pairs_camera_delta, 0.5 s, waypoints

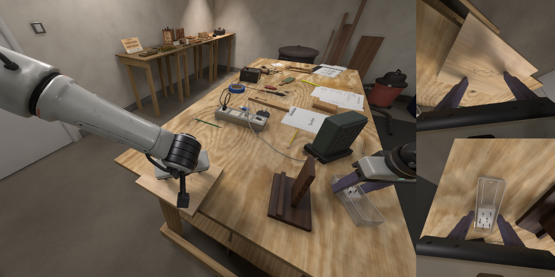R 428 153 507, 2 56 83, -100 -4 5, 67. L -84 112 552, -14 33 94, -97 16 -20, 100. Base. Head 0 39. Camera 470, 0 -78 -63

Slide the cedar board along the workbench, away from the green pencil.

R: position x=+0 y=+0 z=+0 rotation rx=+0.0 ry=+0.0 rz=+0.0 | L: position x=-10 y=+12 z=-9 rotation rx=-1.1 ry=-1.1 rz=-1.2 grip=+1 | base forward=+0 left=+0 turn_left=+0.0 | head pan=+0.0 tilt=-0.1
